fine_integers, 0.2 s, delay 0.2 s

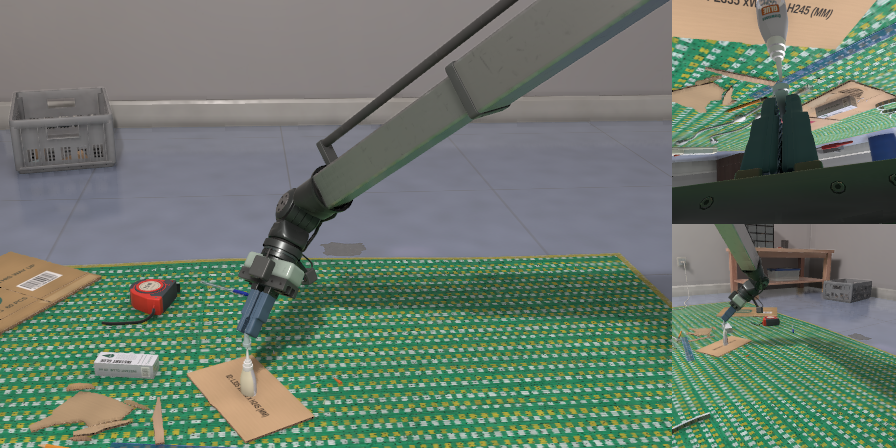R 641 637 133, -51 44 -74, -66 -75 1, 7. Camera -558 672 806, 92 -14 -38, -14 -99 2
64089,63709,13284,-25465,9543,9870,673

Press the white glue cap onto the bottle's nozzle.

64049,63550,12209,-25455,9398,9974,426
